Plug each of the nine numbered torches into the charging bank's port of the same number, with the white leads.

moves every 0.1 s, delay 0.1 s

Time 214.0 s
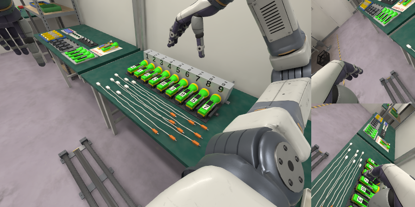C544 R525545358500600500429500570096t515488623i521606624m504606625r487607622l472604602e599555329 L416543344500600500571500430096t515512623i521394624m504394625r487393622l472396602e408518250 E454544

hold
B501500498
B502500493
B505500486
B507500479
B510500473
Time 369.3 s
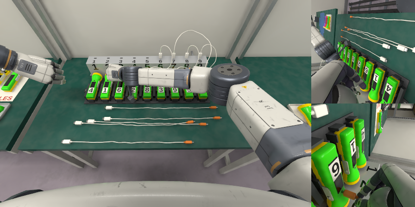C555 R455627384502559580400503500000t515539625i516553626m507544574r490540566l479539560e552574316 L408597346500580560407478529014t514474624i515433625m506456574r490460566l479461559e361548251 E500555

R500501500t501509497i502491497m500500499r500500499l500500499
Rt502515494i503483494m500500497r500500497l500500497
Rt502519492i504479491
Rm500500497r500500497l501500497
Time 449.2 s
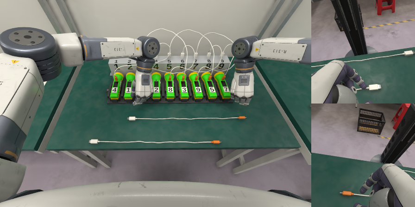C555 R599622338542591505475517405010t515529624i515565625m507543574r490540566l478539559e614540297 L478622340457590507476481595014t515473624i516433625m506456574r490460566l479461560e432552320 E500555

R507523495489488487500 L501523491488512512500
R504529497491489489500 L501529495490511511500
R501530499492491491500 L501530497492509509500
R500525500495493493500 L501525499494506506500
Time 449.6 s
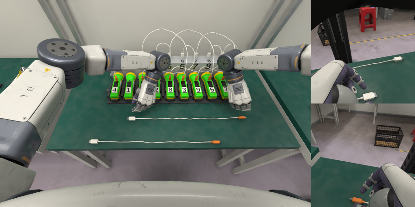C555 R602630336556583501493506400010t515529624i515565625m507543574r490540566l478539559e606545304 L477630336444583501493494600014t515473624i516433625m506456574r490460566l479461560e445560320 E500555

R499516500497496496500 L501516499496504504500
hold
hold
R500500499500500500500 L500500500
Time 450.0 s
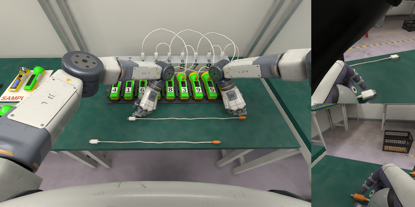C555 R602638335561579500499500400010t515529624i515565625m507543574r490540566l478539559e601551308 L477637335438579500500500600014t515473624i516433625m506456574r490460566l479461560e452566319 E500555

R500500500
hold
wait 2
R500499499
hold
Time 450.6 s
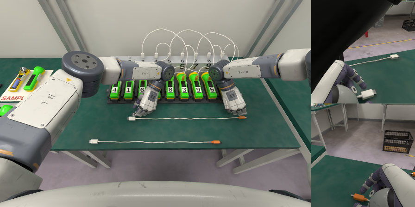C555 R602638335561579500499500400010t515529624i515565625m507543574r490540566l478539559e601551308 L477638335438579500500500600014t515473624i516433625m506456574r490460566l479461560e452566319 E500555

hold
hold
R502504497 L498504498
R504509494 L496509495
R506517489 L492517490
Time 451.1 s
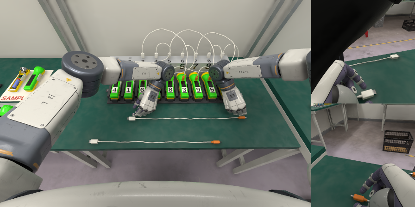C555 R602638335561579500499501400010t515529624i515565625m507543574r490540566l478539559e601551308 L477638335438579500500500600014t515473624i516433625m506456574r490460566l479461560e452566319 E500555

R507522488499499500500t500504500i501495500e508518494 L491522488t500496500i500505500
R505522491 L493521490
R503517495t500504500 L497516496t500496500i500505500
Rt500504500i500495500 L500509499t500497500i500505500
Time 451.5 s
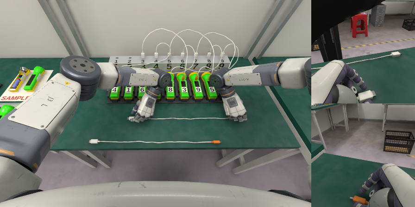C555 R605645331561579499500499400006t515532624i516562625m507543574r490540566l478539559e603556306 L474645332438579500500500600010t515471624i516436626m506456574r490460566l479461560e449570318 E500555

R500503500i500496500 Lt500497500i499500500
Rt500504500i500495500
Rt500502499i501497499 Lt499496500
Rt500507497i501493497m500500498r500500499l501500499 Lt500496499i501506499
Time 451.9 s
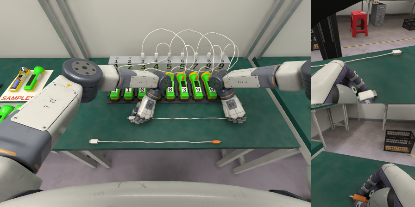C555 R605647331561579500500500400002t516534625i516558626m507543574r490540566l478539559e603557306 L474647331438579500500500600007t516469624i515438626m506456574r490460566l479461560e450571318 E500555

Rt500512496i502488495m500500497r500500497l501500497 Lt500492497i502511497m500500497r500500497l500500498
Rt500511497i501490497m500500497 L499501500500500500500t500488496i502515495l501500497
Rt500506498i501495498m500500497r500500497 Lt500488496i502513496m500500497r500500497
Rt500505499i501496499m500500497r500500497l501501498 Lm500500497r500500497l501499497
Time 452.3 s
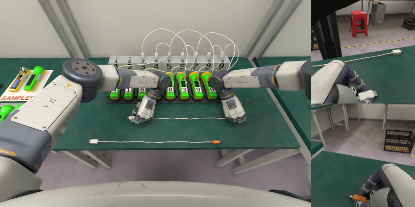C555 R605647331561579500500500400000t516535624i516557625m507543571r490540563l479539557e603557306 L474647331438579500500500600005t516468624i516441625m506456572r490460564l479461558e450571318 E500555

R500498500501501500500t500507498i501494498m500500497l501501498 L500498500t501483495i503515495m500500497r500500497
R500493500501501501500i501493498m500500497r500500497l501501498 L500493500501499499500t501482494i503516494m500500497r500500497l500500498
R500484500502503503500t500508498i501492498m500500497l500500498 L499482501503497497500t501485496i502514495m500500497r500500497l500500498
R500474500504504504500m500500497r500501497l500500498 L499469502505495495500t500491498i500509497m500500497l500500498
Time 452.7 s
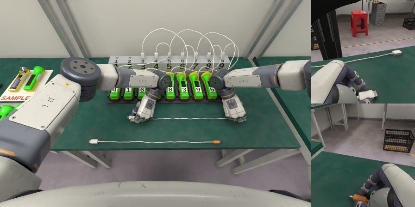C555 R605646331561579500499500400001t515535624i516558625m507544568r490540561l479540555e604557305 L474646331439579500500499600004t516468624i517441625m506456569r490460561l479461555e449570318 E500555

R497463501507507506500m500500497l500500498 L498460504507493492500t501493498i500507497m500500497r500499497l500499498
R493456503509509509500 L498457508509490490500i500507498m500500497l500499498
R489454505510510510500 L496458512511489489500i501507498m500500497
R485456507510511511500i501492497m500501498r500501499l500501499 L496462516511488488500m500499498r500499499l500499499
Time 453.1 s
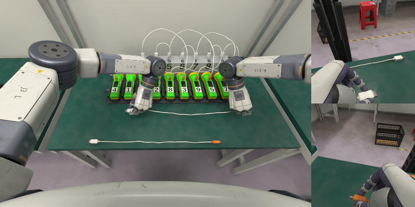C555 R603631332552585503489510401001t515535624i516558626m507544565r490541558l479540552e611548300 L474631334448585503488489599005t515468624i516441625m506456565r490459558l479460552e438560320 E500555

R482460508510511511500 L496466517511488488500
R481461509510511511500i501491497r500501499 L496468518511488488500
R481462508511511511500t501509497r499501499l500501499 L496468517511489488500r499499499l500499499
R482462508511511511500t501508498i501493498e511484485 L496468517512489488500
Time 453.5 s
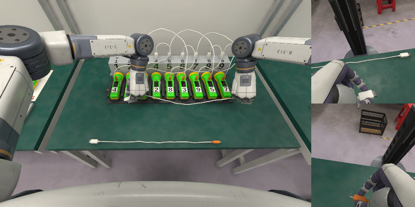C555 R596616335541591508473521406001t515535624i516557625m507545563r490542557l478541552e618540293 L473617340461592510470478593006t516468624i516440626m506455563r490459557l478459552e424550318 E500555

R482463508511511511500e510485485 L496469518512488488500
R481464508510511511500i501492497 L496472519511488488500
R480468509510511511500 L496476521511488488500
R479472511511511511500 L496478523511489488500
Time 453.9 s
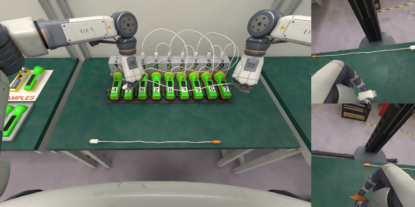C555 R588601338529594517456529415001t515535624i516557625m507545563r489543556l478542551e622534287 L472606348474595519452471583006t516468624i516440626m506455563r490458556l478458551e413543315 E500555

R478478512511511511500 L496482524512489488500e479492489
R477483513511511512500 L496486526512488488500
R476488515511511512500 L496490528512488488500
R475493517511511511500 L496494529511489488500
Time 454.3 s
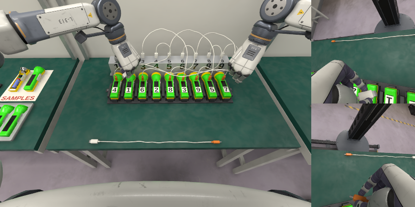C555 R579593344518595527439532428001t515535624i516557625m507545563r489543556l478542551e624533284 L471599358486594531435468569006t516468624i516440626m506455563r490458556l478458551e405541311 E500555

R474499518511511511500 L496497531512489488500
R473505519511511511500 L496500533512488488500
R472509520511510512500t502510497i502491497 L497502534512488488500t502492498i501509497r500499500
R471513522511510512500t502512496i502489496 L496504534512489488500t502490497i502511496
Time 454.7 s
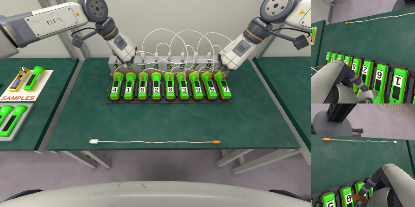C555 R568593351509592539424532443001t515535624i516557625m507545563r489543556l478542551e625534283 L470598371495590543420470553006t516468624i516440626m506455563r490458556l478458551e400543308 E500555

R471516523511511511500t502513495i502487495 L496505534512489488500t502488497i502513496
R470518523511511511500t502515495i502485495e497508506 L496505534512489488500t501486496i502514495
R470518522511511511500t502516494i503484493 L496505535512488488500t501484495i502515494m500500499
R469518522511511512500t502517494i503483493 L497504534512488488500t501483494i503517493
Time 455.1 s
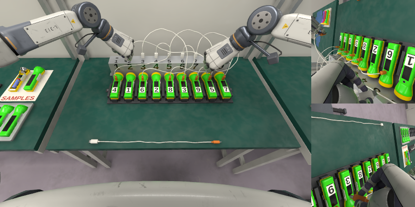C555 R556599361503586551413527459000t515536624i516557625m507545563r489543556l478542551e624538286 L469599384501583556409477536005t517468624i516441625m506455563r490457556l478458551e397548306 E500555

R467518522512511511500 L497505534512488488500
R463519522512510511500 L498504534512489488500
R458520520511510510500 L497507534512489488500
R453519517510509509500 L497511533512489488500
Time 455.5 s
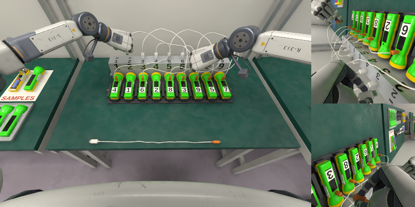C555 R543605370499578563405519476000t515536624i516557625m507545563r489543556l478542551e621542290 L468601398504573569402489518005t517468624i516442625m506455562r490457556l478458551e396554306 E500555

R449517513508508508500e470495528 L498519528511490490500
R447515510507506507500 L499527520508492492500
R447515508507505506500 L500528512506495495500
R447516507506505506500 L500523506504497497500
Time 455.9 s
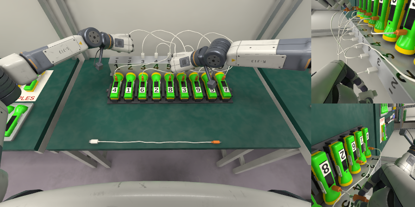C555 R524611376499571571401511488000t515536624i516557625m507545563r489543556l478542551e611542300 L467608409504563578400500505005t517468624i516442625m506455562r490457556l478458551e399564306 E500555

R451517508506505506500e477568513 L501513503502498498500t501488497i502511496r500499499
R457520509506506506500e479575505 L501506501501499499500t500493498i501507498
R471526509506506506500e480575497
R484529509506505505500e485566489
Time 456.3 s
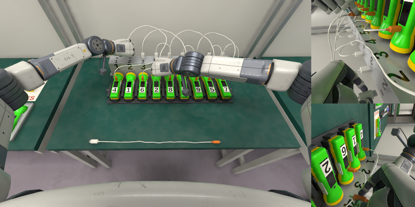C555 R505618379498565576400503495000t515536624i516557625m507545563r489543556l478542551e601563306 L468613410503561579400502503006t516468624i516441625m506455562r490457556l478458551e400569306 E500555

R495528508505504503500e489554486
R500521506503503502500e493537488
R501513503502502502500t502515495i503486495r500501499
Rt501509497i501492497
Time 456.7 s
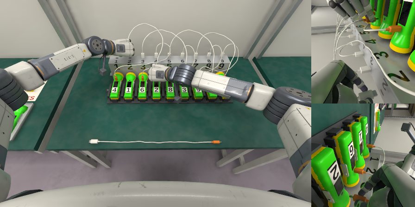C555 R503627382500561579400499500000t515536624i516557625m507545563r489543556l478542551e596583303 L468613410503561579400502503006t516468624i516441625m506455562r490457556l478458551e400568306 E500555

Rt501507498i501493498
R500500500
hold
hold
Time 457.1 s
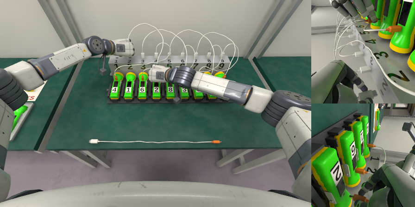C555 R503627382499560580400498501001t515535624i516558626m507545563r490543556l478542551e596586302 L468613410503561579400502503006t516468624i516441625m506455562r490457556l478458551e400568306 E500555

R500502500501500500500 L499503500501500501500
R500504500e498510495 L499506500502499501500
R500506499502499501500e498515492 L499509499502499501500
R500506499502499502500 L500509499
R500507499 L500507500
